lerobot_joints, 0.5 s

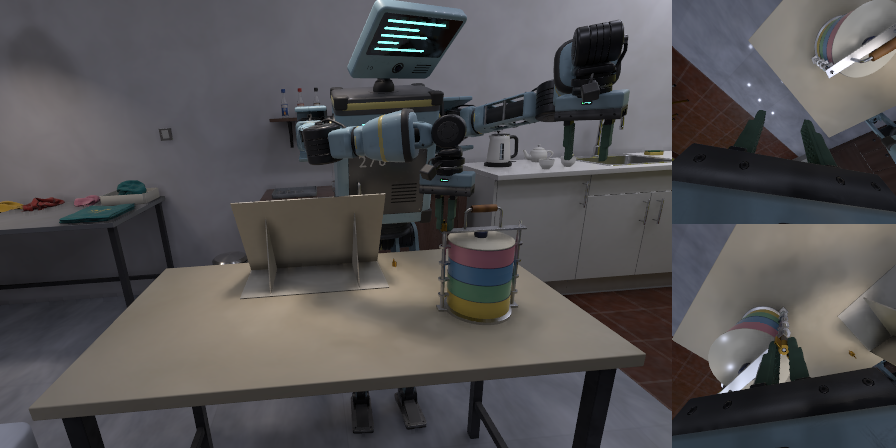R joints 98 -1 -83 64 -95 95 99, 506 48 1042, -1 0 -100, -56 -83 1, 13. L joints 113 35 -81 63 87 -115 -24, 556 321 1190, -8 12 -99, -79 -61 -1, 50. Torso joints 501. Base. Camera 1266 -240 1287, -96 4 -29, 6 100 -5
{"right_j1.pos": 98.4, "right_j2.pos": -1.0, "right_j3.pos": -83.3, "right_j4.pos": 64.3, "right_j5.pos": -95.4, "right_j6.pos": 95.0, "right_j7.pos": 99.1, "right_grip.pos": 12, "left_j1.pos": 112.6, "left_j2.pos": 34.5, "left_j3.pos": -81.1, "left_j4.pos": 63.3, "left_j5.pos": 87.5, "left_j6.pos": -114.8, "left_j7.pos": -24.0, "left_grip.pos": 46, "t1.pos": 501.0, "forward.pos": 0.0, "left.pos": 0.0, "turn_left.pos": 0.0}

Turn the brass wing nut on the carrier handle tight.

{"right_j1.pos": 98.8, "right_j2.pos": -1.1, "right_j3.pos": -83.9, "right_j4.pos": 64.2, "right_j5.pos": -94.9, "right_j6.pos": 94.8, "right_j7.pos": 79.8, "right_grip.pos": 41, "left_j1.pos": 112.6, "left_j2.pos": 34.5, "left_j3.pos": -81.1, "left_j4.pos": 63.3, "left_j5.pos": 87.5, "left_j6.pos": -114.8, "left_j7.pos": -24.1, "left_grip.pos": 46, "t1.pos": 500.9, "forward.pos": -0.1, "left.pos": -0.1, "turn_left.pos": 0.0}
